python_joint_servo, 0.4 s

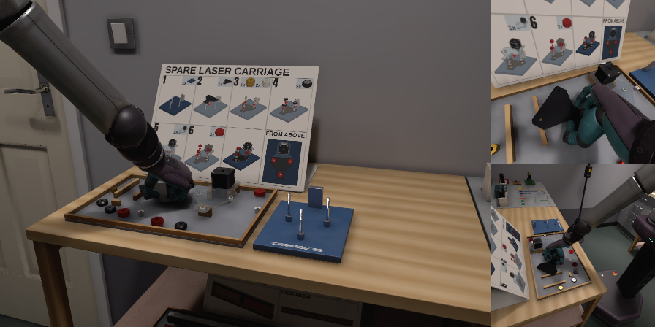R joints -26 56 -28 97 117 13 -52, 646 70 8, 13 40 -91, 81 -57 -14, 17, tips 17 23 107, 17 68 108, 6 44 70, -10 40 62, -21 39 56. Torso joints 724. Camera -26 -503 388, 83 46 -33, 48 -88 -2
arm.servo_j([-0.449, 0.982, -0.488, 1.686, 2.039, 0.235, -0.914])
arm.gripper.move(0.017)
arm.move_thumb(0.017, 0.023, 0.107)
arm.move_index(0.017, 0.068, 0.108)
arm.move_middle(0.006, 0.044, 0.070)
arm.move_ring(-0.010, 0.040, 0.062)
arm.move_little(-0.021, 0.039, 0.056)
torso.move(0.724)

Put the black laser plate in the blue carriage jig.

arm.servo_j([-0.445, 0.956, -0.477, 1.696, 2.014, 0.220, -0.903])
arm.gripper.move(0.003)
arm.move_thumb(0.017, 0.028, 0.105)
arm.move_index(0.018, 0.061, 0.105)
arm.move_middle(0.006, 0.044, 0.065)
arm.move_ring(-0.010, 0.040, 0.058)
arm.move_little(-0.021, 0.040, 0.054)
